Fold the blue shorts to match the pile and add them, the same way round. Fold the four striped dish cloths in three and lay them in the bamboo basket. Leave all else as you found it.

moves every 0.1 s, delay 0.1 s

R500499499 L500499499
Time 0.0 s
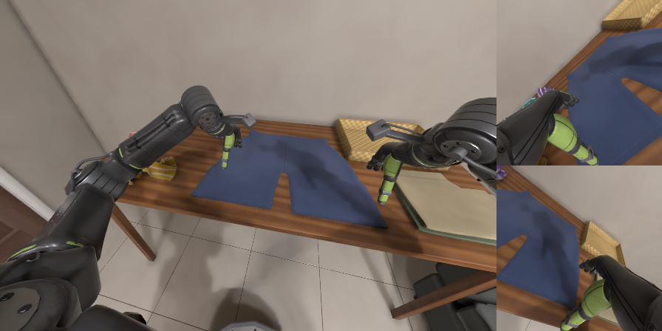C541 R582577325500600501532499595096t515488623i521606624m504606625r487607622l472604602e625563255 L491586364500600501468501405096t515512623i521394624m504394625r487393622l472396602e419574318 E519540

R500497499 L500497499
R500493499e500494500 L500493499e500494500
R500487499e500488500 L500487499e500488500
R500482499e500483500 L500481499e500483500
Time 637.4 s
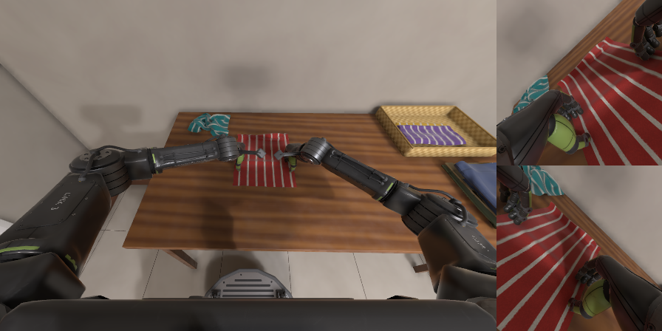C552 R546643364500600502489498599037t515521624i521573625m504573625r487573622l473576609e604593285 L495644366500600501486501401038t515480624i521427625m505427625r487427621l472425609e425579305 E500552

R500503499499500500500 Lt501498501m500499501
hold
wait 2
L499503499
Rm500501500 Lm499500500
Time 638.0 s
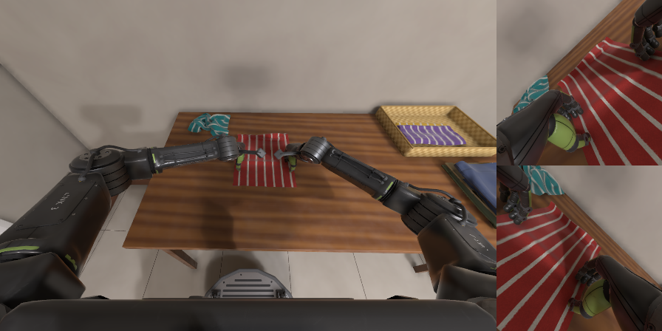C552 R546643364500600501489499599037t515521624i521573625m504573625r487573622l473576609e604593285 L495644366500600501486501401038t515480625i521427625m504427625r487427621l472425609e425579305 E500552

Lt501498499
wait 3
Rt500505500i500496500m500496500r500495500l500494500 Lt501495500i500505500m500505500r500505500l500505500
Lt500496500
Rt500505500i500496500m500496500r500495500l500495500 Lt500496500i500505500m500505500r500505500l500505500
Rt500506500i500496500m500496500r500495500l500495500 Lt500496500i500505500m500505500r500505500l500505500
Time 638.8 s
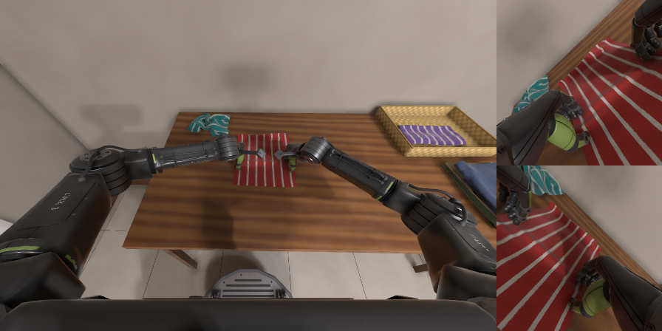C552 R546643364500600501489499599033t515522625i521570625m504570625r487570622l473571609e604593285 L495644366500600501486501401031t515477624i521431625m504431625r487431621l472429609e425579305 E500552

Ri500496500m500496500r500495500l500495500 Li500505500m500505500r500505500l500505500
Rt500506499i500496500m500496500r500495500l500495500 Lt500496500i500505500m500505500r500505500l500505500
Rt500507499i500496500m500496500r500495500l500495500 Lt500495500i500505500m500505500r500505500l500505500
Ri500496500m500496500r500495500l500495500 Lt500495500i500505500m500505500r500505500l500505500
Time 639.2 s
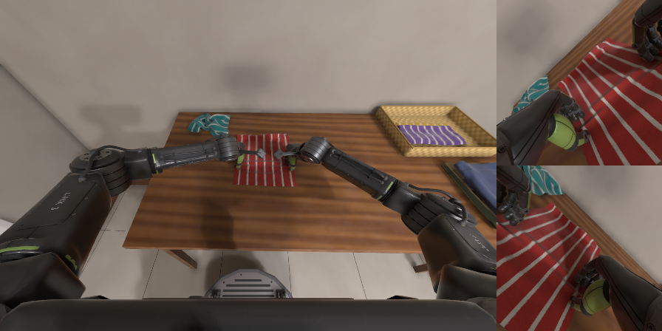C552 R546643364500600501489499599025t515526625i521565625m504566625r487564622l472565609e604593285 L495644366500600501486501401023t515474624i521436625m504437625r487437621l472435609e425579305 E500552

Ri500496500m500496500r500495500l500495500 Lt500495500i500505500m500505500r500505500l500505500
Rt501504500i500496500m500496500r500495500l500495500 Lt500494500i500506500m500505500r500505500l501505500
Ri500496500m500496500r500495500l500495500 Lt500494500i500506500m500505500r500505500l501505500
Rt500504500i500495500m500495500r500494500l500495500 Lt501494500i500506500m500505500r500505500l500505500
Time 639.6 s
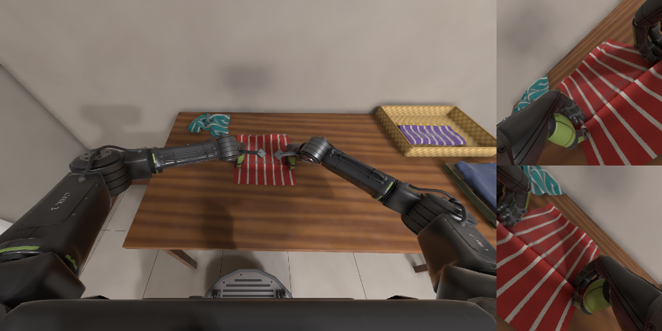C552 R546643364499600501489499599015t515531624i521560625m504561625r487557622l472559609e604593285 L495644366500600501486501401012t514470625i521442626m504443625r487443622l472441609e425579305 E500552

Rt500504500i500495500m500495500r500494500l500495500 Lt501494499i500506499m500505500r500505500l500505500
Rt500505500i500495500m500495500r500494500l500495500 Lt501493500i500507499m500505500r500505500l500505500
R500504499t500505500i500495500m500495500r500495500l501495500 Lt500497500i500506499m500505500r500505500l500505500
Rt501506500i500495500m500495500 Lt501495499i500502500m501502500
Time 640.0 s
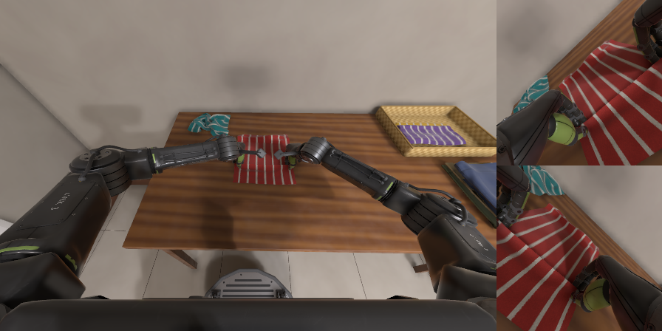C552 R546643364499600501489499599006t514534624i521554625m504555625r487550622l472552609e604593285 L495644366500600501486501401003t515466625i521449626m503448626r487449622l472448609e425579305 E500552

R500503499t501502500i500494499m500494500 Lt501487496i499507497m501504498
Rm500494499 Lt502480493i499510496m501506497
Rt501508498m500498499 Lt502477492i499511496m500506497
Rt501516496i499494498m501497498
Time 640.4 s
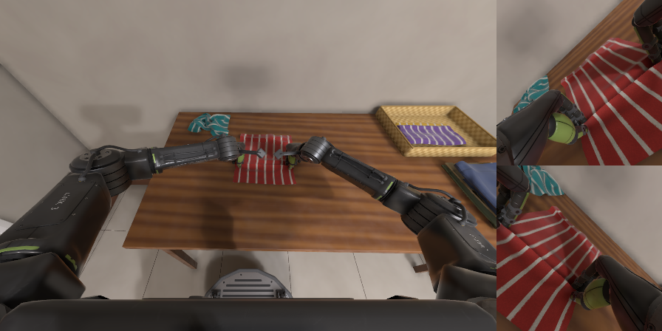C552 R546643365500600502489498599002t515533625i521550626m504551626r487547622l473549609e604593285 L495644366500600501486501401000t515464625i521450625m504450625r487453622l472451609e425579305 E500552

Rt502522493i499491496m501496497
Rt502521493i499490496 Lm501505498
Rm500496498 Li497511496m501505498
hold
hold
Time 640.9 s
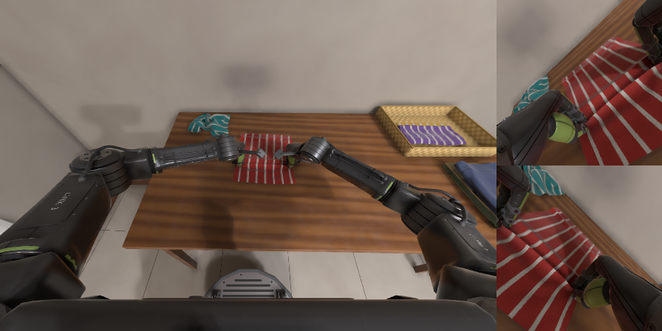C552 R546643364500600501489499599000t515538625i522550626m504550625r487547622l473549609e604593285 L495644366500600501486501401000t516462625i522450626m504452625r487453622l472451609e425579305 E500552

hold
Rt502520493
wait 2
Rt502520492i498489495
L498504498
